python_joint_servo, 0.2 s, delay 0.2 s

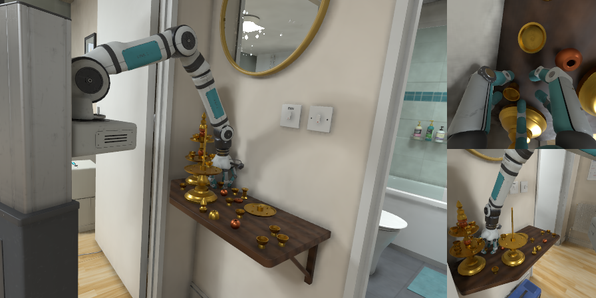R joints 16 55 91 14 25 -151, 655 -144 27, 19 5 -98, -53 85 -5, 53, tips 0 -34 147, 33 -11 147, 21 28 147, -20 28 147, -45 -15 147. Torso joints 732. Base. Camera -397 -694 384, 87 46 -16, 48 -87 9
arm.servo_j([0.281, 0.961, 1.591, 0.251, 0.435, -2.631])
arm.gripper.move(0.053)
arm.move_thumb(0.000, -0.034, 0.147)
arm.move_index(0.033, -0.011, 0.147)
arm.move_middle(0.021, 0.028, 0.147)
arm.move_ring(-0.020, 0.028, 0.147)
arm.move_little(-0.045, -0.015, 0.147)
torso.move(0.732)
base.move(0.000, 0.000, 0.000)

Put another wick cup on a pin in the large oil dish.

arm.servo_j([0.280, 0.970, 1.557, 0.182, 0.501, -2.564])
arm.gripper.move(0.035)
arm.move_thumb(0.000, -0.025, 0.145)
arm.move_index(0.022, -0.007, 0.144)
arm.move_middle(0.013, 0.018, 0.144)
arm.move_ring(-0.013, 0.017, 0.144)
arm.move_little(-0.035, -0.012, 0.145)
